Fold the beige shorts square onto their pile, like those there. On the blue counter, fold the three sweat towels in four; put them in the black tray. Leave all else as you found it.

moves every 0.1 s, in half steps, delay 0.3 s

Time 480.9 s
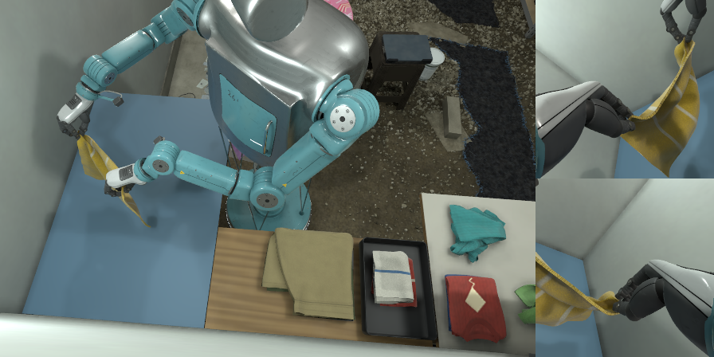C566 R356732394473593473434462435000t515532624i521546624m504545625e425705482 L399731348470595492592531524002t514463625i521447627m505444624e505711341

hold
hold
R500500498 L500500498
R500500492 L503500493 B500499499
R501500485500498500500 L505500487500498500500 B499498496
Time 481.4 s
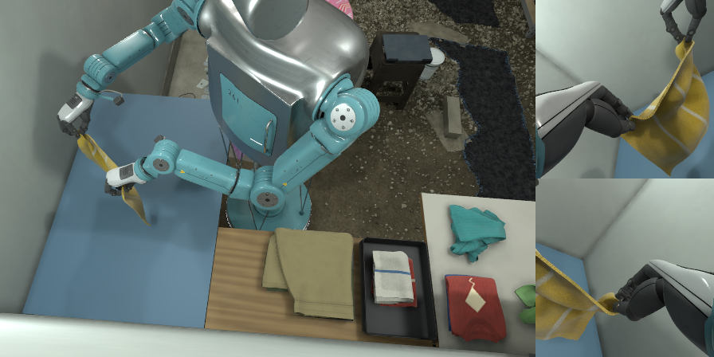C566 R356732394473592473434462435000t515532624i521546624m504545625e425705482 L399731348470595492592531524002t514463625i521447627m505444624e505711341

R503500477 L506500482 B497497494
R504500471500496500500 L509500476500496500500 B495495491
R506500462500496500500 L511498467500496500500 B495494489
R504500454500494500500 L514500462500494500500 B494493487
R504500444500494500500 L515500454500494500500 B493492486
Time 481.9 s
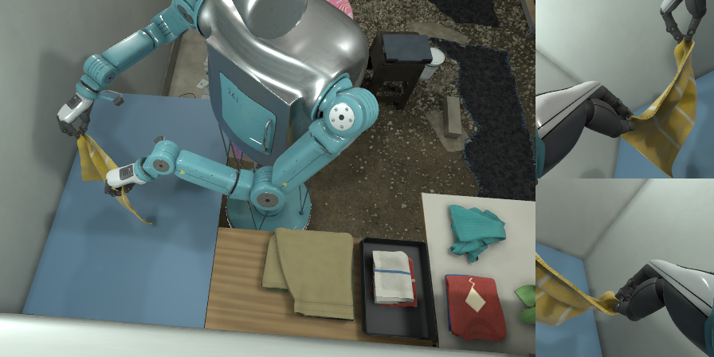C566 R356732394473593473434462435000t515532624i521546624m504545625e425707482 L399731348470595492592531524002t514463625i521447627m505444624e505711341

R507500439500494500500 L518500449500492500500 B492491484
R511498434498492500500 L519500447500492500500 B492491483
R508498431498492500500 L522502442500492500500 B491490481
R508500425500492500500 L521500436500492500500 B491489480
R510500420500490500500 L523500434500492500500 B490488479
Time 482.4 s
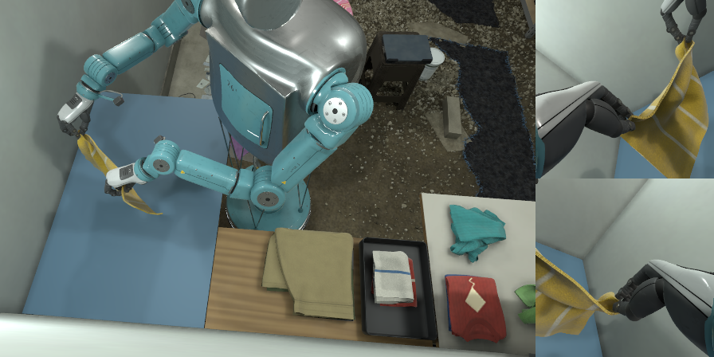C566 R356732394473593473434462435000t515532624i521546624m504545625e424710482 L399731348470595492592531524002t514463625i521447627m505444624e505712342

R509500418500490500500 L525500433500492500500 B490488478
R511500418500490500500 L526500431500490500500 B489488478
R511498416500492500500 L524500431500490500500e525498464 B489488478
R511498416500492500500 L524500431500490500500 B489488478
R509500418500490500500 L524500431498490500500 B490488478
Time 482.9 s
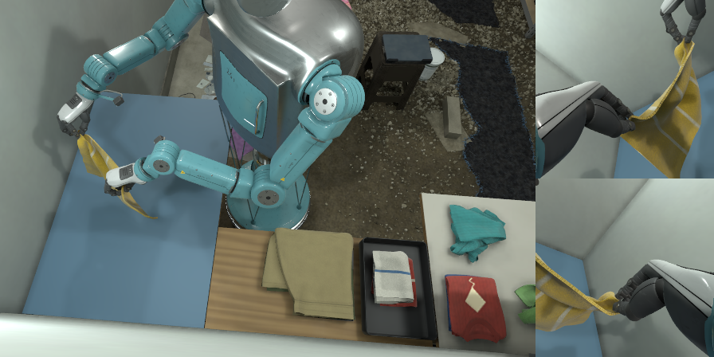C566 R356732394473593473434462435000t515532624i521546624m504545625e424713481 L399731348470595492592531524002t514463625i521447627m505444624e505713343

R510500420498490500500 L523500434500492500500 B490488478
R510500422498492500500 L523500436500492500500 B490489479
R509498427500492500500 L522498438500492500500 B491490481
R508498431500492500500 L520500442500492500500 B492490482
R507500437500492500500 L517500445500492500500 B492491483
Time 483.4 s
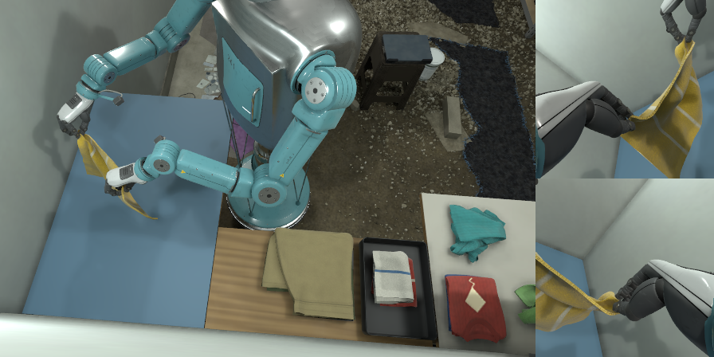C566 R355732394473592473434462435000t515532624i521546624m504545625e426713480 L399731348470595492592531524002t514463625i521447627m505444624e505712344

R507502445500494500500 L515500454500494498500 B493492485
R506498452500494500500 L516498458498494500500 B494492487
R505498456 L512500463500496500500 B495493488
R503500465500496500500 L510502471500496500500 B495495490
R502502473 L508500478 B496496493
